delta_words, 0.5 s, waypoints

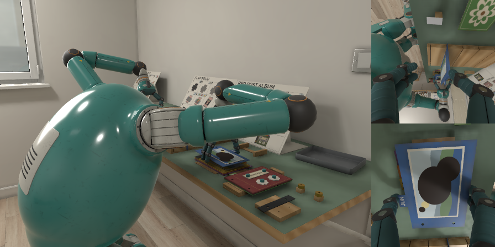R 134 341 931, -1 100 1, -85 -1 -52, 126, tips 0 -75 145, 12 74 146, -12 74 146. L -149 230 1218, 34 77 -54, 85 0 53, 62, tips 0 40 146, 12 -39 147, -12 -39 147. Base. Camera 378, 0 24 97, 100 0 0

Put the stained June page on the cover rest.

R up 5 close 9t500524506i500483505m500482505 L right 0 open 1t500500500i500500500m500500500 B500500500
